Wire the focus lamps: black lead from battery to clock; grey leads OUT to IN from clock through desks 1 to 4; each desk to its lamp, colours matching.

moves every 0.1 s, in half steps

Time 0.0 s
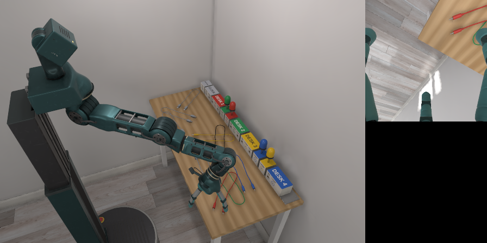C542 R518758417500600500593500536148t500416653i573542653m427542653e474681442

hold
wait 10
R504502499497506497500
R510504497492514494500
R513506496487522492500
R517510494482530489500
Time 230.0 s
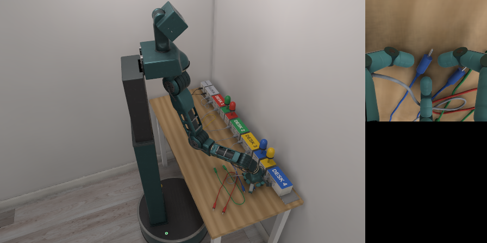C542 R582819471500600500401500488038t500473637i523514637m477514637e511761508

R500508500t500507500i495497500m507496500
Rm504497500
Rt500504500i495497500m505497500
Rt500503500i495497500m504497500
hold
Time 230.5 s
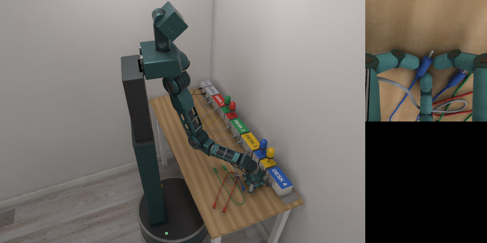C542 R582819471500600500401500487022t500481637i516509637m484509637e511761508

Rt500501500i499500500m501500500
Rt500503498i495497497m505497497
Rt500507495i490494493m510494493
Rt500506496i491495494m509495494
R501500497t500504498i496497498m505497497
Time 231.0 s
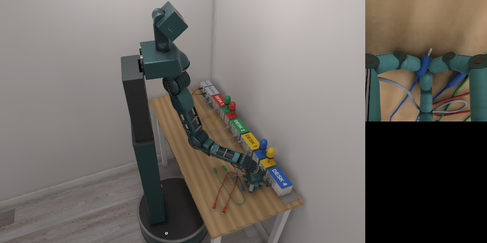C542 R582819471500600500401500487013t500482635i511506634m488507635e511761508

R504498486
R507498475t500503499i498499499m504498498
R507498464t500503499i499499499m503498499
R507498458i499500500m502499499
R509498455t500502499m502499499
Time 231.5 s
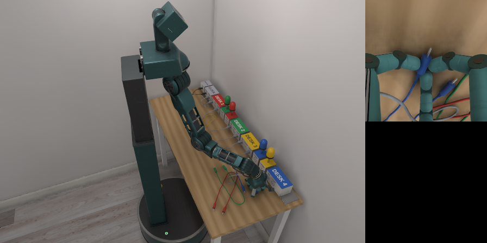C542 R583819463500600500401500487013t500482636i511506635m488507636e514758503

R509500455
R511500455t500502499i501500500m501499499
R509500457t500502500m501500500
R508500460
R507500468t500501500
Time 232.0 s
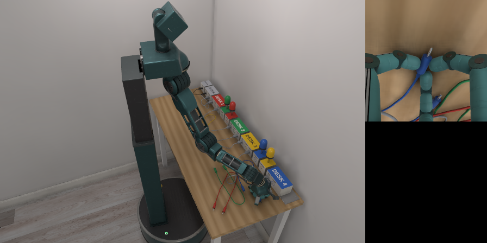C542 R586819452500600500401500487015t500482637i512507635m487507636e520753495

R505500482t500500499m500500499
hold
Rt500499499i501501500m499501499
Rt500498500i502501500m498501500
Rt500497500i503502500m498501500
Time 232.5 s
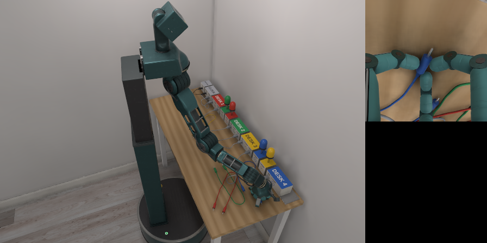C542 R586819451500600500401500487017t500480636i513507635m486508635e521751493

Rt500494500i507504500m494503500
Rt500492500i510506501m491505501
Rt500495500
hold
R500498500
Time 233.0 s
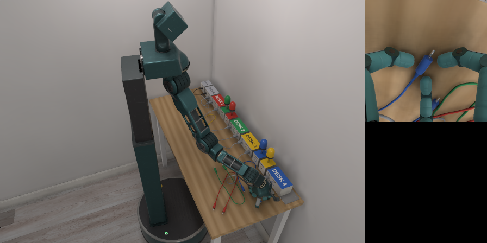C542 R586819451500600500401500487037t500473636i523513636m477513637e521752493

R498484501
R497468505
R494452514500498500500
R491444524496494501500
R488448529480482502500
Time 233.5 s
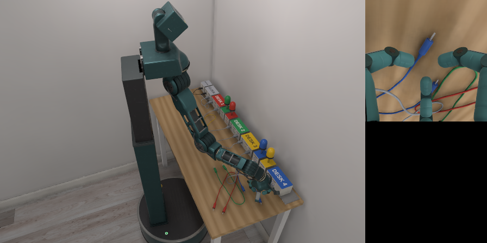C542 R585809454500600497401499484038t500473636i523514636m476514637e519754496

R487462532465470503500
R487476532456460506500
R490484526454458507500t500504500i498499500m503498500
R493490523454458507500t500506500i496498500m505497500
R492494520456458506500
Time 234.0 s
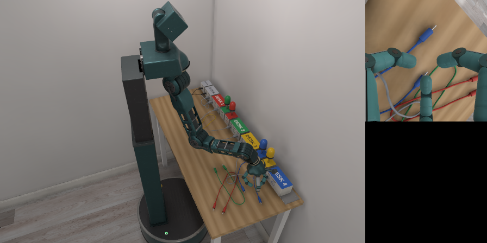C542 R582803459503593462411485457033t500476637i522513636m479512637e511761509

R493498517459464505500t500504500i496498500m504498500
R495500512470472504500t500500499i497498499m503498498
R498500507484484501500t500505496i491495494m510495494
Rt500499499i499499499m501499499
Rt500504498i494497497m506497497
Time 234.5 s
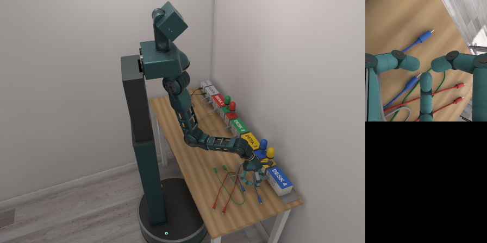C542 R581803461511582444422472444019t500480634i515509633m486508634e505764516

Rt500499502i503502503m496503503
R501502497t500499502
R507508489498502501500
R516516478498504501500t500499501
R522530470496508499500
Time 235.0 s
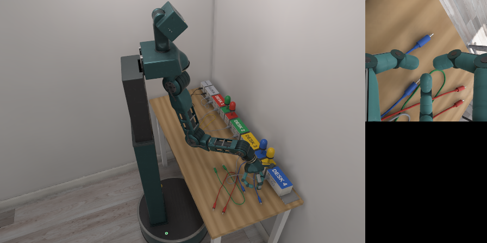C542 R584805458510581443421471446024t500480636i517510636m483510636e507763514

R524540465496510499500
R520544470496508499500
R514542479
R507536489499502498500
R503526495
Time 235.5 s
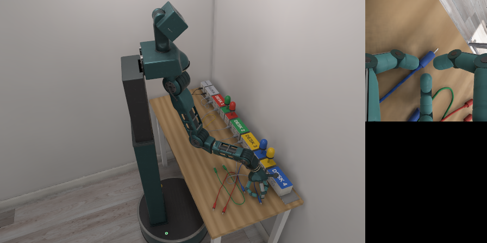C542 R587816452507580440418470451024t500480636i517510636m483510636e512761511

R502516499
R502510499
R500506500
hold
hold
Rt500503500i498499501m501499501
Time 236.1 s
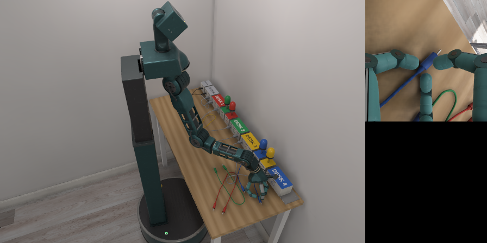C542 R587817452507580440418470451023t500480636i517510636m483510636e512761511

Rt500505500i496498501m503498501
Rt500505500
Rt500504500i495497500m504498500
Rt500504500i495497500m504498500
Rt500504500i495497499m504498500
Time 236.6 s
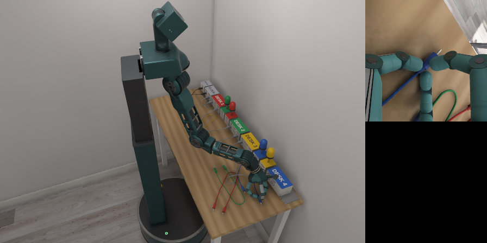C542 R587817452507580440418470451012t500486636i512507637m487507636e512761511

Rt500504500i495497499m504498500
Rt500504500i495497500m504498500
Rt500502498i496498497m504498497
hold
hold
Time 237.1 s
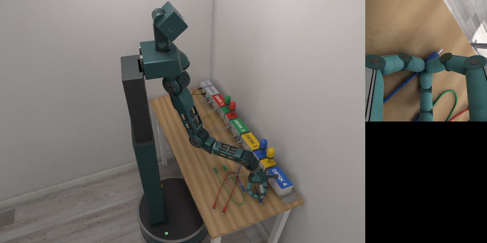C542 R588817452507580440418470451005t500488637i508504635m489506637e512761511

Rt500503497i499499499m504497496
Rt500504497m505497496
R500498500
R500490500t500505496i498499500m506496495
R497480505t500506495m507495494
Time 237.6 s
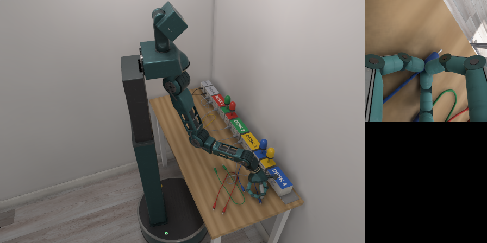C542 R588817452507580440418470451005t500488636i507504634m489506636e512761511

R493474511t500507495i497498499m508494494
R489468518i494497496
R487464523t500507496i494496496m509495494
R487464525i493496496m510494493
R488472523t500508495i493496495m510494492
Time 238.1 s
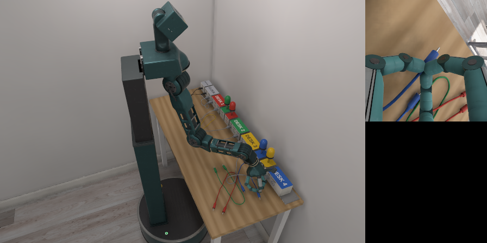C542 R585808457507580440418471451002t500489636i505503633m490506636e508763514

R494484513t500509494i492495494m511493491
Ri491495493m512493490
Rt500510493m513493490
Rt500511493i490494492m514492489
hold
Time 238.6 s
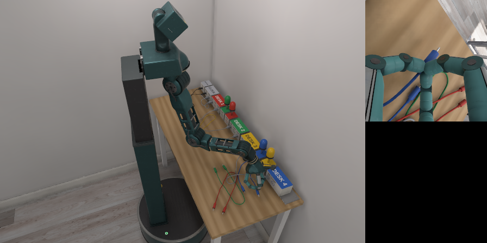C542 R584806459507580440418470451001t500490636i505503634m490505636e507763515

Rt500512491i489493490m515491487
hold
Rt500513490i487493489m517490485
hold
Rt500514489i486492488m518490484
hold
Rt500515488i485491486m519489482
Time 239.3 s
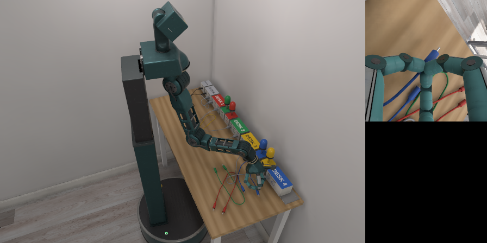C542 R584806459507580440418470451001t500490637i504503634m491505637e507763515

hold
Rt500516487i484491485m520488481
hold
Rt500517487i483490484m521488480
hold
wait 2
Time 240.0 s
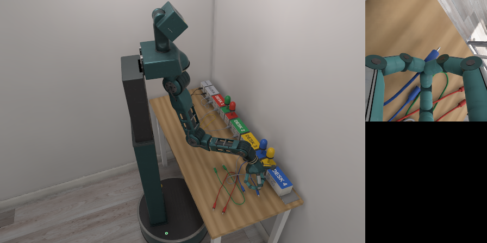C542 R584806459507580440418470451001t500490637i504502634m491505637e507763515

R500494500500492500500
R498488501501484497500t500517486
R497482499503474495500
R497480499504464494500
R497478497506456492500t500518485i482489482m522487478
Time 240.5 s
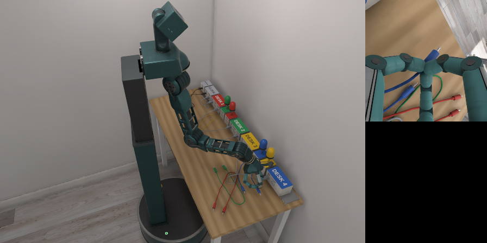C542 R584803459522581445430474433001t500490637i504502634m491505637e505764514

R499480496506450492500
R499482496503446491500t500520483i480488479m525486474
R499484498501444491500t500518485i482489482m522487477
R499490498499442492500t500520483i479488479m525486474
R499496498499442490500t500522480i477487475m527485470
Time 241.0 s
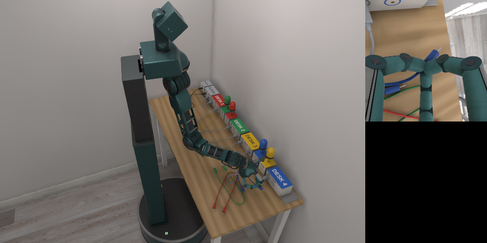C542 R585799459552579466469480407000t500490637i504502634m491505638e503763509

R499500498497442490500t500523479i477486473m527484468
R499500498497442490500
R500502500495444491500
R502506499493444492500
R503514503491446492500
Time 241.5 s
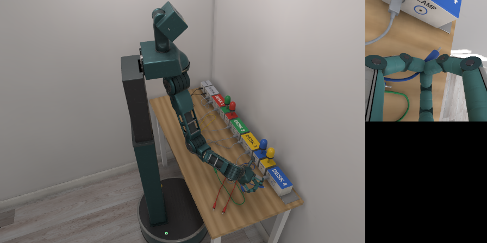C542 R585800459569572494516477404000t500490637i504502634m491505638e507759499

R505520503491448490500
R508526506491450490500
R511530507491452490500
R511532509491458490500
R511528509491464492500
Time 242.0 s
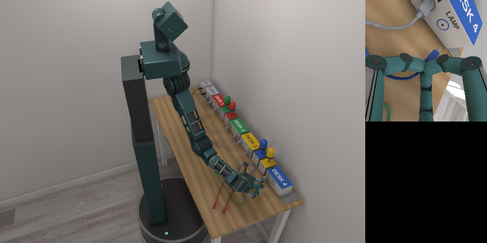C542 R587806462572567517549467419000t500490637i504502634m491505638e514753490

R509522510492470494500t500522480i478487475m526485470
R508514506494478496500t500519484i481489481m523487476
R505508503t500518486i482490483m522487479
hold
Rt500518485
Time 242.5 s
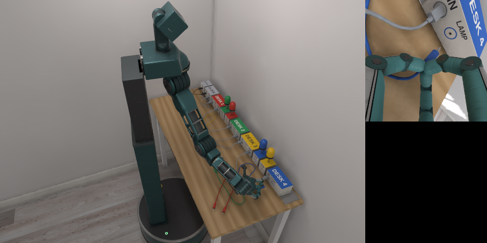C542 R589810463571565526560463429000t500490638i504502635m491505638e518749486

Rm522487478
hold
hold
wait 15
R512498505499498503500
R524498509497498505500
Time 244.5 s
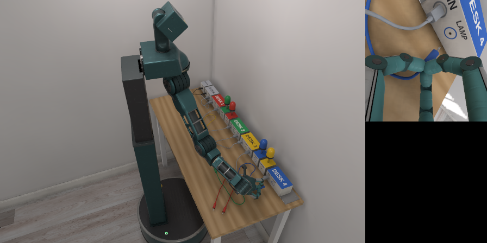C542 R589810463571566526560463429000t500490638i504502635m491505638e519749486

R532498513497498505500
R532500515
R529498512
R523498507498500501500
R517500507
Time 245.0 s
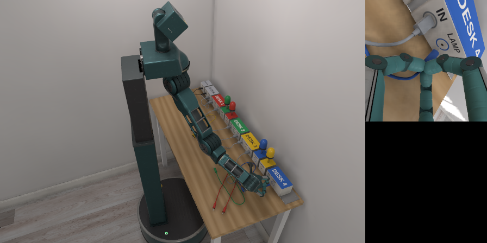C542 R597809466569568525562463430000t500490638i504502635m491505638e524746486

R514500506
R512500505
R512500505
hold
Rt500520482i480488478m524486474
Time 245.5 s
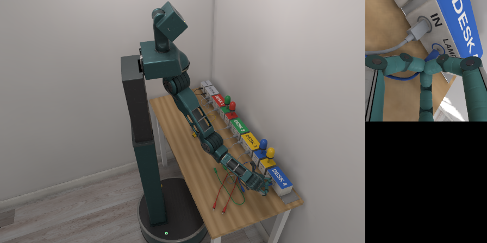C542 R600809467569568525562463431000t500490638i504502635m491505638e526744485

Rt500522480i478487475m526485470
Rt500520482i480488478m524486474
Rt500522480i478487475m526485470
Rt500519484i481489481m523487477
Rt500518485i482489482m522487478
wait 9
R507498502
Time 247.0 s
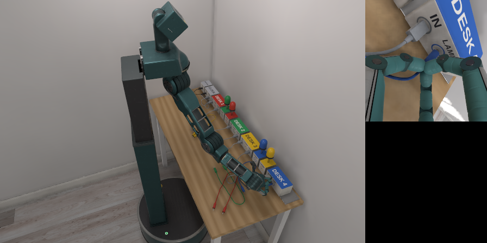C542 R600809468569568525562463431000t500490638i504502635m491505638e526744485

R514496506
R521492508t500519484i481489480m523487476
R526492508t500521482i479488477m525485473
R526494510t500523479i477487473m527484469
R531492511t500524478i476486472m528484467
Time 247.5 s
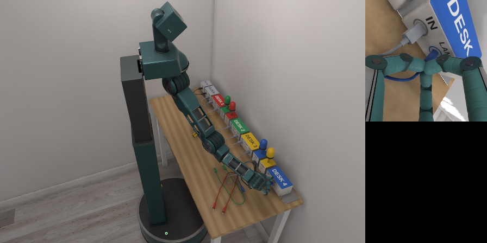C542 R601809468568569525562464430000t500490638i504502635m491505638e528743485

R532490513
R529492512
R522494510
R514496506
R508500504
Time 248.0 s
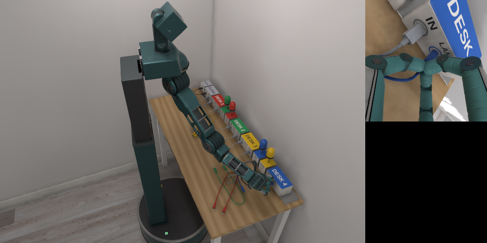C542 R601809468568569525562464430000t500490638i504502635m491505638e528743485

R501502502
R501502502
hold
R503500501
R502500499
